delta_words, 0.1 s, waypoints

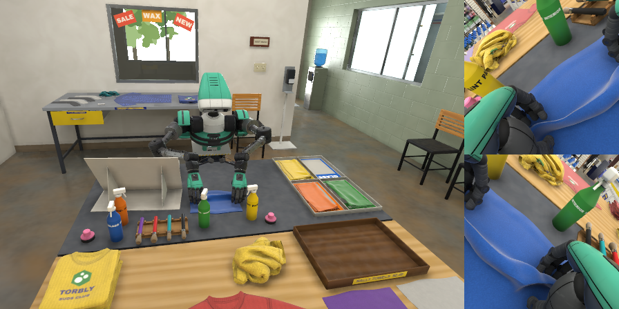R -141 790 1180, 4 100 -3, 27 -4 -96, 39, tips 15 21 124, 21 72 124, 4 78 125, -13 75 122, -28 78 109. L 38 791 1196, -10 99 -3, 1 3 100, 30, tips 16 -30 122, 21 -70 125, 4 -78 124, -13 -75 122, -28 -76 109. Base. Camera 806, 2 41 91, 100 -4 0

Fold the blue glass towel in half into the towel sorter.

R down 5 near 2 tipaway 0 close 4t500503500i500501501m500498500r500495500l500495500 L down 5 near 1 tipaway 0 close 1t499503501i500502500m500506500r500507500l500507500 B500499500
